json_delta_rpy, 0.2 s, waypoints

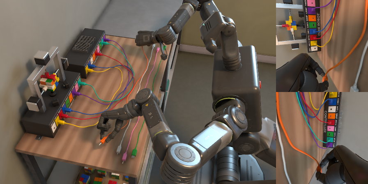R 543 -303 61, 25 -72 -64, 95 33 0, 1, tips 15 34 124, 16 58 126, 6 44 72, -10 40 63, -21 39 57. L 547 333 61, 25 72 -65, -95 32 0, 3, tips 15 -31 124, 17 -55 126, 6 -43 72, -10 -40 64, -22 -39 57. Base. Camera 275 922 930, 16 -69 -70, -97 -23 0

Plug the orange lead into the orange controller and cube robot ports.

{"right": {"position": {"x": 67.6, "y": 72.0, "z": 21.2}, "rotation": {"roll": 0.4, "pitch": -0.2, "yaw": 23.0}, "grip": 0.00, "thumb": {"thumb_x": 1.0, "thumb_y": 11.0, "thumb_z": -2.9}, "index": {"index_x": 1.9, "index_y": -10.7, "index_z": -3.9}, "middle": {"middle_x": 0.0, "middle_y": 0.2, "middle_z": -4.9}, "ring": {"ring_x": 0.0, "ring_y": 0.0, "ring_z": -3.9}, "little": {"little_x": 0.0, "little_y": 0.8, "little_z": -3.6}}, "left": {"position": {"x": 64.0, "y": -87.1, "z": 21.1}, "rotation": {"roll": -0.1, "pitch": -0.4, "yaw": -22.9}, "grip": 0.00, "thumb": {"thumb_x": 1.0, "thumb_y": -9.7, "thumb_z": -2.6}, "index": {"index_x": 1.5, "index_y": 10.7, "index_z": -3.7}, "middle": {"middle_x": 0.0, "middle_y": -0.1, "middle_z": -4.8}, "ring": {"ring_x": 0.0, "ring_y": 0.0, "ring_z": -4.7}, "little": {"little_x": 0.9, "little_y": -0.6, "little_z": -2.6}}, "base": {"forward": 0.3, "left": 0.0, "turn_left": 0.0}}
